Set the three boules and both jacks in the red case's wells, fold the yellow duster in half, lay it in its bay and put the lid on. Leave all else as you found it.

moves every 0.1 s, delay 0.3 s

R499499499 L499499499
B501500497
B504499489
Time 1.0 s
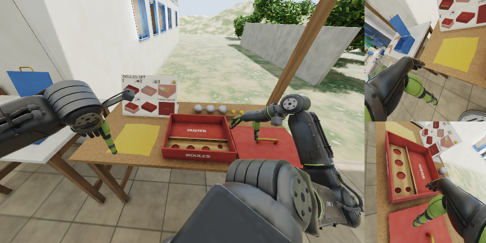C540 R576606354500600500428500570096t515488623i521606624m504606625r487607622l472604602e603599279 L438580318500600499572500431096t515512623i521394624m504394625r487393622l472396602e403540245 E454540

B508499478
B511498467
B514497457
B518496448
B521496440
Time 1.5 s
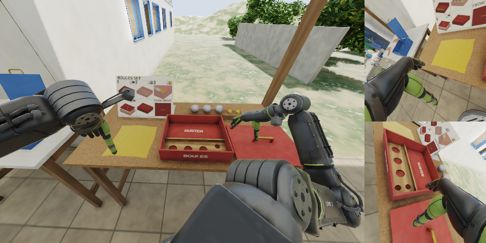C540 R576606354499600500428499570096t515488623i521606624m504606625r487607622l472604602e603599280 L437580318500600499572500431096t515512623i521394624m504394625r487393622l472396602e403540244 E454540

R499499500 L499500500 B522496434
B524495429
B525494425
B526494422
B526494422
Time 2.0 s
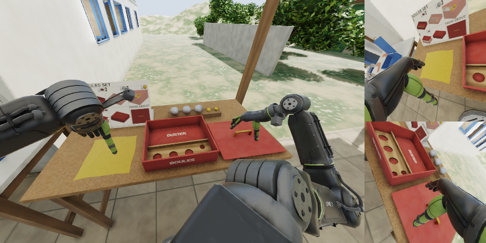C540 R576606354499600500428500570096t515488623i521606624m504606625r487607622l472604602e603599280 L438580318500600499572499431096t515512623i521394624m504394625r487393622l472396602e403539242 E454540

B526495424
B525495427
B523495431
B521495437
B519496444
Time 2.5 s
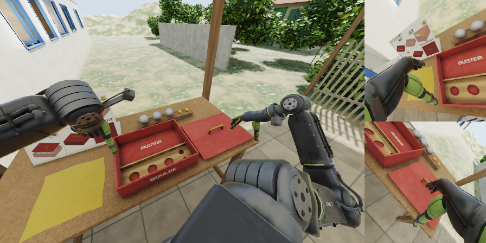C540 R576606354499600500428500570096t515488623i521606624m504606625r487607622l472604602e603599280 L438580318500600499572499431096t515512623i521394624m504394625r487393622l472396602e403539241 E454540

B516497453
B512498462
B509498472
B506499484
B502500494
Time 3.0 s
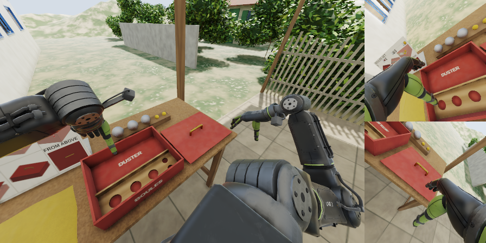C540 R576606354499600500428500570096t515488623i521606624m504606625r487607622l472604602e603599278 L438580318500600499572499431096t515512623i521394624m504394625r487393622l472396602e403539245 E454540

hold
hold
hold
hold
hold
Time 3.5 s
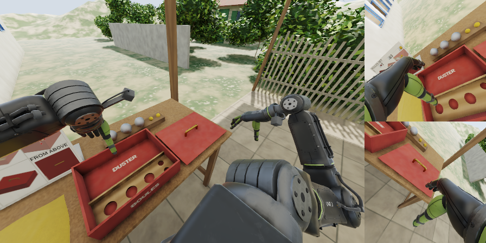C540 R576606354499600500428500570096t515488623i521606624m504606625r487607622l472604602e603599279 L437580318500600499572499431096t515512623i521394624m504394625r487393622l472396602e403539245 E454540

E510502
E535506
E568512
E597516
E610519
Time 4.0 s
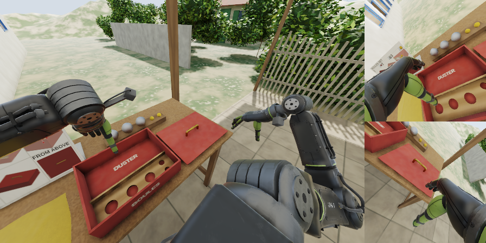C540 R579606352499600500430500571096t515488623i521606624m504606625r487607622l472604602e604599276 L440580320500600499570499429096t515512623i521394624m504394625r487393622l472396602e403539248 E455540

E605518
E580514
hold
hold
hold
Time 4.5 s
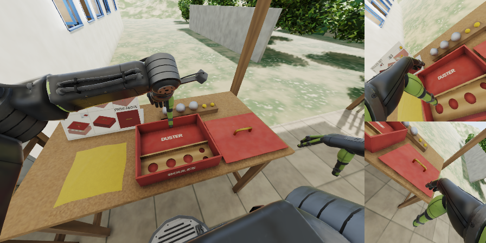C545 R629604299500600500474500596096t515488623i521606624m504606625r487607622l472604602e614597221 L492578339500600499527500404096t515512623i521394624m504394625r487393622l472396602e425538294 E485545

hold
hold
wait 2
Re500503503
Re498510510
Re497515517
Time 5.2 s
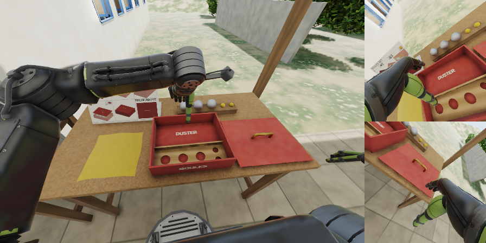C546 R636603285500600500485500599096t515488623i521606624m504606625r487607622l472604602e613597209 L504578340500600499516500401096t515512623i521394624m504394625r487393622l472396602e432537303 E491546

Re497517519
Re497516520
R497498501t500504501i500496501m500495500r500495500l500497502e497513519 L496499499t500496501i500504501m500505500r500505500l500503502
R483498513t500512501i500488501m500488500r500488500l500491505e499506512 L480503497501501500500t500489501i500512501m500512500r500512500l500509505
R468499528t500508501i500493501m500488500r500488500e502502509 L460509495501503500500t500489501i500514501m500512500r500512500
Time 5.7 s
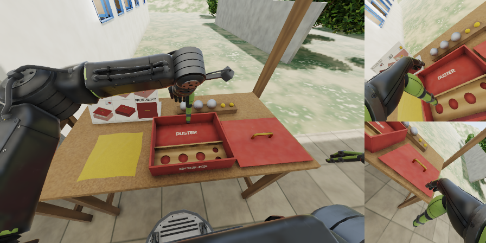C546 R636603285499600501485499599096t515488623i521606624m504606625r487607622l472604602e611603215 L504578340500600499516499401096t515512623i521394624m504394625r487393622l472396602e432537303 E491546

R459499534t500505500i500496500m500495500r500495500l501497502 L449511494501504499500t500488500i500511500m500512500r500512500l501509504
R458499535t500503500i500499500r500498500l501498501 L448511494501504499500t500488500i500511500m500512500r500512500l501510503
R459499536501501500500t500514501i500493501m500498500 L450511493501504500500t500488500i500511500m500512500r500512500l500511502
R461500535t500503500i500499500m500499500 L452511493501503500500t500493500i500506500m500507500r500507500l500506501
R461500534t500511500i500495500m500495500 L452511493501503500500t500491500i500503500m500502500r500505500l500505500e454510469
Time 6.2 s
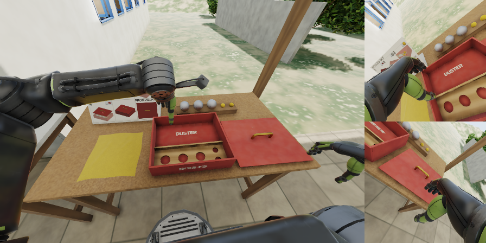C546 R622604297500600500485500599082t515498624i521596626m504595625r488595622l472596607e612606222 L487582338500600501511501401072t515497624i521411626m504410625r488409622l472407608e417541299 E491546

R460499534t500495499i500501499m500499500 L450511493502504500500t500498500i500503500m500503500r500503500l500503500e457509464
R460499535500501500500 L449511493502504500500t500497500i500504500m500504500r500503500l500504500
R460500535 L450512493501503500500t500489498i500507499m500505499
R459500535t500497500m500501500 L450511493501503500500t500498500i500501500m500502500
R460500535 L451511493501504500500
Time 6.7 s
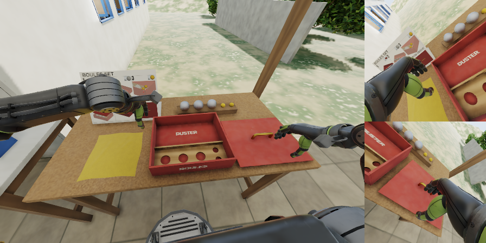C546 R601604317500600500486500599071t515506625i521591626m504592625r488594622l473595607e618602234 L460588334501600504504504400050t515485625i521421626m504420625r488421622l473419609e391547283 E491546

R466500531 L456510494501503500500
R472500526502501500500 L464508495501503499500t500502500
R474500523 L467507495501502499500
R475500522501501501500 L467507495501502500500e489501469
R476500523 L468506495501502500500e491500470
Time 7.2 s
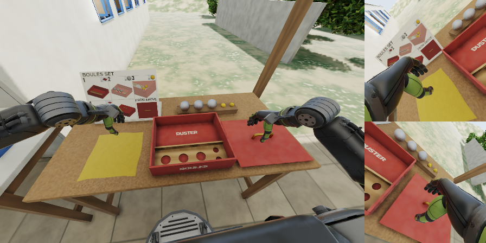C546 R581604335500600499486501599077t515501624i521593625m504593625r488594622l473595607e627587254 L435595331501600506498506400045t515483624i521423626m504423625r488422622l472420609e374554259 E491546

R475501524 L468507495501502500500e493501471
R470502527 L462509494501503500500
R464501532501501500500 L455510493502503500500
R460501534 L451511493502503500500
R459501534 L451511493501504500500
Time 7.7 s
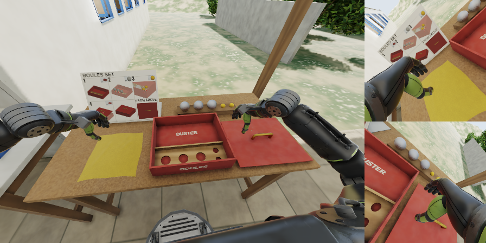C546 R566606348499600500487500599077t515501624i521593625m504593625r488594622l473595607e623585272 L417600329502600508493508401046t515483624i521423626m504423625r488422622l472420609e369556241 E491546

R461502534 L468507495
R462503535 L488502497501501500500
R463503535501501500500
R463503534
R462503534 L502498499
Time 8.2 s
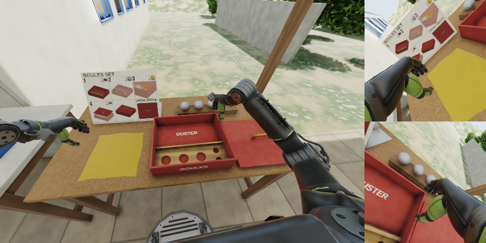C546 R545608368500600500488500599077t515501624i521593625m504593625r488594622l473595607e601594295 L396605326503599510488510401046t515483624i521423626m504423625r488422622l472420609e368556226 E491546

R462503535
R463503535501501500500
R463503534
R463503534
R465503534
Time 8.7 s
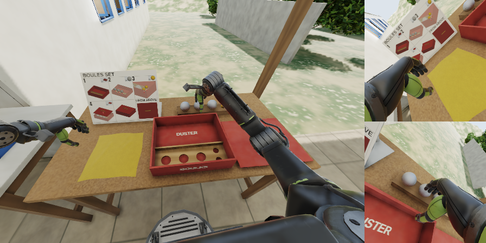C546 R523609387500600500489500599077t515501624i521593625m504593625r488594622l473595607e577592310 L396605326503599510488511401046t515483624i521423626m504423625r488422622l472420609e368556225 E491546

R477502523
R493501508
hold
R504500499
hold
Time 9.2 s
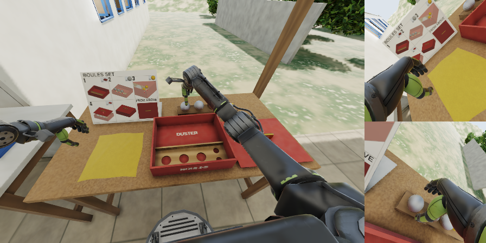C546 R506611403500600500489500599077t515501624i521593625m504593625r488594622l473595607e553581318 L396605326503599510488511401046t515483624i521423626m504423625r488422622l472420609e368556225 E491546

hold
hold
hold
L502498499
R502498498 L503498498
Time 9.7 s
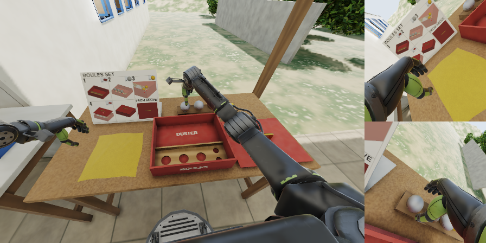C546 R506611403500600500489500599077t515501624i521593625m504593625r488594622l473595607e553581318 L396605326503599511488511401046t515483624i521423626m504423625r488422622l472420609e368556225 E491546

R502498498
hold
hold
R500514500
R500529500
R500529499
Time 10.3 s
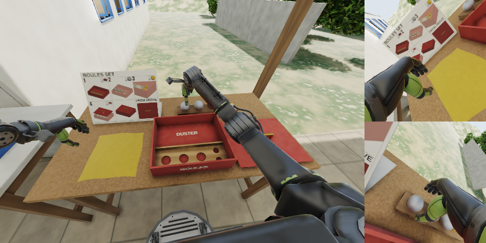C546 R506611403500600500489500599077t515501624i521593625m504593625r488594622l473595607e553581318 L396605326503599511488511401046t515483624i521423626m504423625r488422622l472420609e368556225 E491546

R501521499e499507500
R501518499 L502498499
R502517499
R501509499500500500500
R501502499
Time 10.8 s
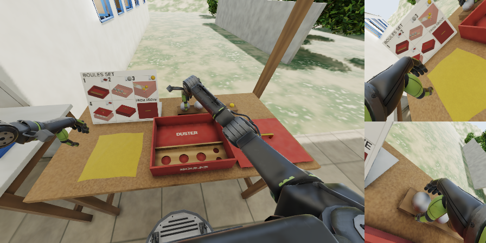C546 R505622403500600500489500599077t515501624i521593625m504593625r488594622l473595607e553585316 L396605326503599511488511401046t515483624i521423626m504423625r488422622l472420609e368556225 E491546

hold
Rt500506500i500493500m500494500r500494500l500495502
Rt500512500i500487500m500488500r500488500l500489502
Rt500512500i500487500m500488500r500488500l500489502
Rt500511500i500493500m500489500r500488500l500489500
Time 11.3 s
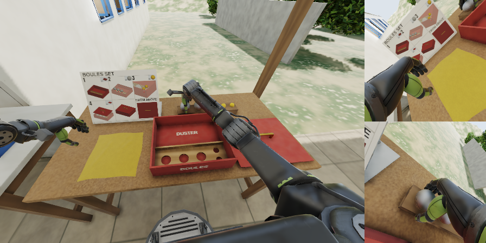C546 R506627403500600500490500599077t515501624i521593625m504593625r488593622l473595607e552586316 L396604326503599511488511401046t515483624i521423626m504423625r488422622l472420609e368556225 E491546

R501499499t500506500i500497500m500500499r500496500l500497500
Rt501522497i500490499m500497499
Rt503537492i499482498m500493498
Rt503539490i499479497m500490498
R501496500t503540489i499475495m501486497r500498500l500498500
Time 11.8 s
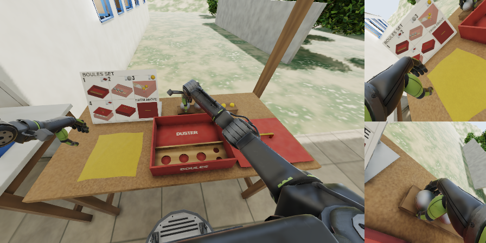C546 R506627403500600500490500599058t515510625i521583625m504583625r488578622l473580610e552586316 L396604326503599510488511401046t515483624i521423626m504423625r488422622l472420609e368556225 E491546

R501486500r500496500l500496500
R500473499
R499458496
R498452489
R494462474r500495499
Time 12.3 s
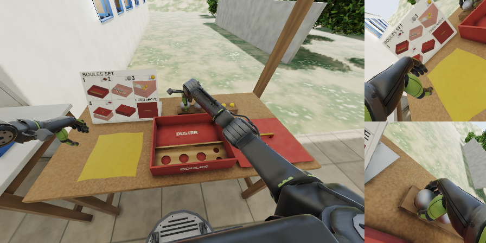C546 R506624403500600500490500599055t515513624i521583625m504583625r488576622l473578610e552586316 L396604326503599510488511401046t515483624i521423626m504423625r488422622l472420609e368556224 E491546

R490479459
R488492452e513517493
R487496451t503538490i499476496r501499500e510516492
R487498451e506516492
R487498451t503537490e502515492
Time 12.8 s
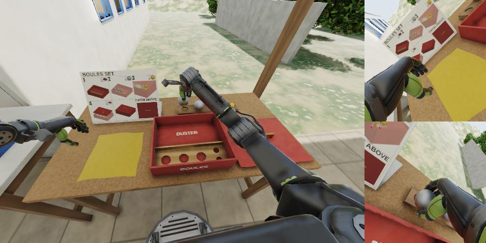C546 R502607390500600501489499599055t515513624i522583625m504583625r487574621l473577610e557585316 L396604326503599511488511401046t515483624i521423626m504423625r488422622l472420609e368556224 E491546

R487499450t503536491i499477496m500487498e499515492
R486498450t503535491e496513493
R487498450e494511494
R487498451e497503498
R487498451e498496503
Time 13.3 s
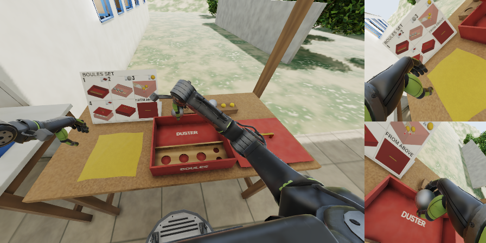C546 R495607363500600501490499599055t515513625i522583625m504582625r488574622l473577610e561595312 L396604326503599510488511401046t515483624i521423626m504423625r488422622l472420609e368556225 E491546

R487498451e497489507
R487500451t502534492i498478497e495485509
R487503451499500501500e494477512
R487509452e492474513
R489513457e487477511
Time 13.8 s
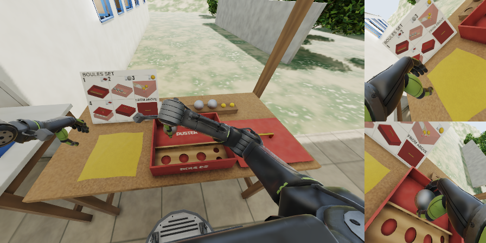C546 R487608336500600501489499599055t516513625i522583625m504582625r488574622l473577610e559595311 L396604326503599510488511401046t515483624i521423626m504423625r488422622l472420609e368556225 E491546

R494508474e490486506
R499501491e495494502
Rt501535491i499477496e498499500
R501498500
hold
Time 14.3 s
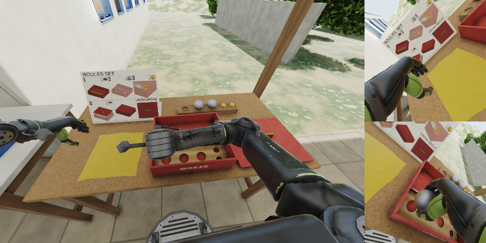C546 R482613317500600500489500599055t516513625i521583626m504582626r488574622l473577610e555585317 L397604326503599511488511401046t515483624i521423626m504423625r488422622l472420609e368556225 E491546

hold
R502513499e505495502
R504528499e508491503
R504532500e508494502
R503529499e504502499
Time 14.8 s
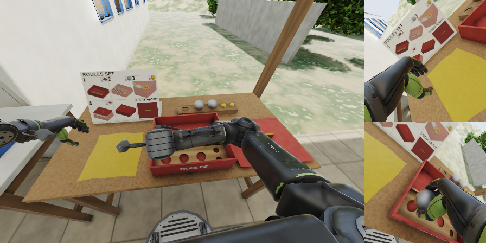C546 R482614317500600500489500599055t515513625i521583625m504582626r488574622l473577610e555585317 L397604326503599511488511401046t515483624i521423626m504423625r488422622l472420609e368556225 E491546

R502523499e502508497
R501518499t501527495i499483498m501491498r500499500e501508497
R501509499501500500500t500509500i500494500m500497500r500499500
Rt500499500i500501500m500501500r500501500l500501500
Rt500497500i500503500m500504500r500504500l500504500
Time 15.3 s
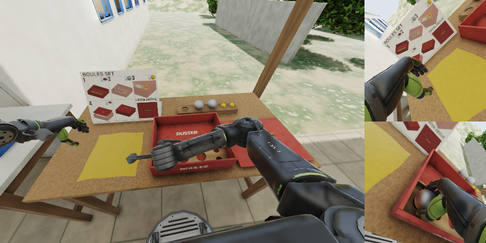C546 R483631317500600500490500599055t515513625i521583625m504582626r488574622l473577610e559585316 L396604326503599510488511401046t515483624i521423626m504423625r488422622l472420609e368556225 E491546

Rt500496499i500505500m500505500r500506500l500505500
Rt500493499i500507500m500508500r500512500l500509500
Rt500496500i500503500m500509500r500509500l500508500
Ri500498500m500510500
R501497500m500511499
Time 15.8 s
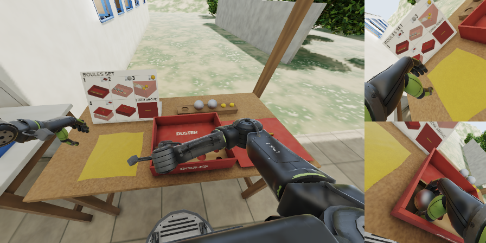C546 R483632317500600501490499599062t515508624i521587626m504583626r488580622l473582610e559586316 L396604326503599511488511401046t515483624i521423626m504423625r488422622l472420609e368556226 E491546

R501484500m500512499
R500468501m500512499e495484506
R500457500t500501500m500498500e495465512
R503453503t500496500i500506500m500498501r500506500l500506498e497449514
R510462517e512446511
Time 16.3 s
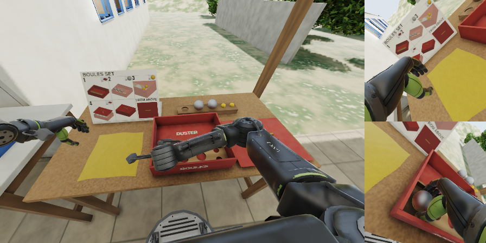C546 R483628317500600500490500599070t515505625i521587626m504594625r488587622l472589609e559585317 L396604326503599510488511401046t515483624i521423626m504423625r488422622l472420609e368556226 E491546

R518475531r500505500e527463504
R523487540e536482499
R525496544e535492496
R525500544e531501494
R524499544e528506493
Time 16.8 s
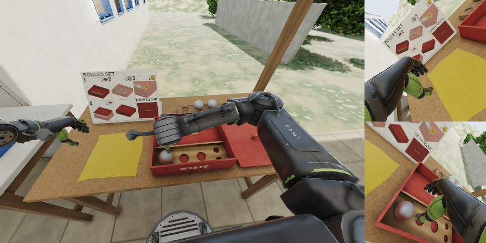C546 R488609327500600500489500599077t515501625i521593626m504593626r487593622l472594607e564563322 L397604326503599511488511401046t515483624i521423626m504423625r488422622l472420609e368556226 E491546

R524500544e524504493
R525501543e519501494
R525499544e515499495
R525500543e512497496
R525499543
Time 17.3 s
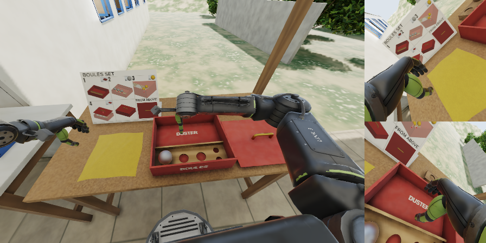C546 R499610349500600500489500599077t515501625i521593626m504593626r487593622l472594607e580563318 L396604326503599510488511401046t515483624i521423626m504423625r488422622l472420609e368556225 E491546

R525500544
R524500544
R525500543
R525500543
R524499543
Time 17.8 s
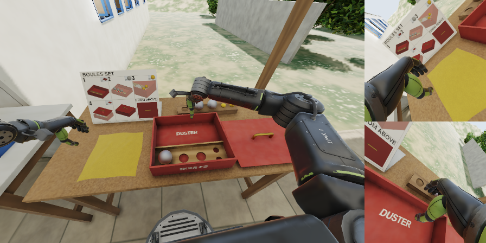C546 R513610376500600500489500599077t515501625i521593626m504593626r487593622l472594607e585561316 L396604326503599511488511401046t515483624i521423626m504423625r488422622l472420609e368556225 E491546

R524499543
R522500540
R514499524
hold
hold
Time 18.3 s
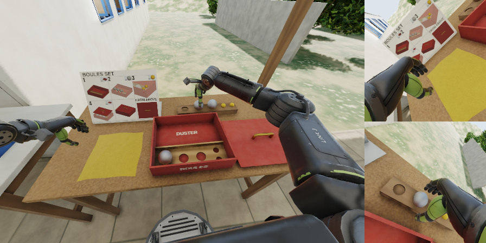C546 R526610401500600500489500599077t515501625i521593626m504593626r487593622l472594607e581562318 L396604326503599511488511401046t515483624i521423626m504423625r488422622l472420609e368556225 E491546

R500499498
hold
hold
hold
R501499499
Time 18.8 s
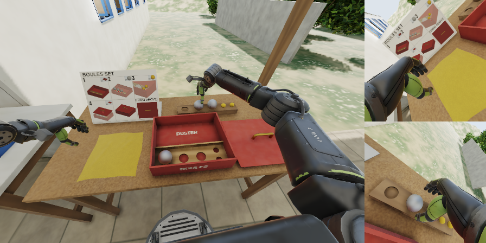C546 R528610405500600500489500599077t515501625i521593626m504593626r487593622l472594607e578562319 L396604326503599511488511401046t515483624i521423626m504423625r488422622l472420609e368556225 E491546

R500507500e496499502
R498522501e493508501
R497528501e491514501
R499525500500500500500
R501520499
R501519498
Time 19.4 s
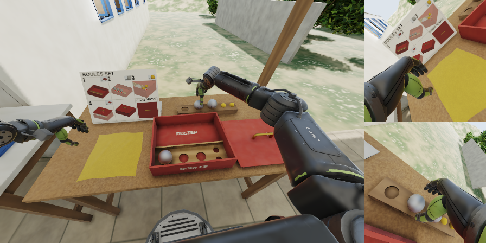C546 R528615406500600500489500599077t515501625i521593626m504593626r487593622l472594607e577563319 L396604326503599511488511401046t515483624i521423626m504423625r488422622l472420609e368556225 E491546

R501513499
R501506499
hold
hold
Rt500511500i500489500m500488500r500489500l500489502
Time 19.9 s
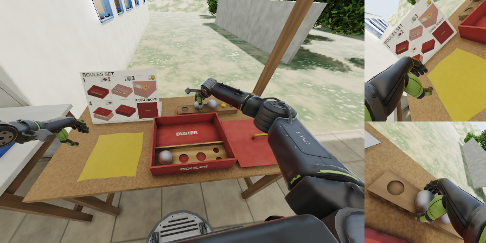C546 R527627406500600500489500599077t515501625i521593626m504593626r487593622l472594607e575570319 L396604326503599511488511401046t515483624i521423626m504423625r488422622l472420609e368556225 E491546

hold
Rt500511500i500490500m500488500r500489500l500487501
Rt500499500i500499500m500499500l500496500
Rt500513499i499494499m500497499
Rt501529495i499487498m500493498
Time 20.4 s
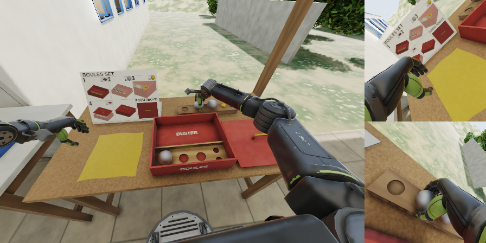C546 R527627406500600500489500599059t515509625i521584626m504583626r488583622l472583609e575570318 L396604326503599511488511401046t515483624i521423626m504423625r488422622l472420609e368556225 E491546

Rt503540490i499480497m500489497
hold
R501491500t503539489i499476496m501484497r500495500l500496500
R501479499
R500465497
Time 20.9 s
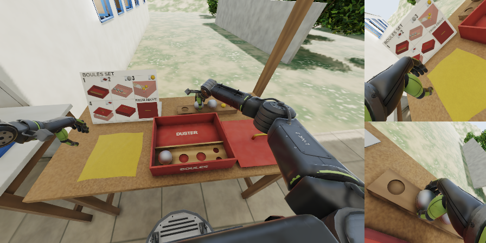C546 R527627405500600500489500599055t515513624i521583625m503583625r488580622l472580609e575570318 L396604326503599511488511401046t515483624i521423626m504423625r488422622l472420609e368556225 E491546

R498452494i499475496r500494499
R495456482e513478499
R491471466
R488487455t501538490i500476496r501497499
R487493452
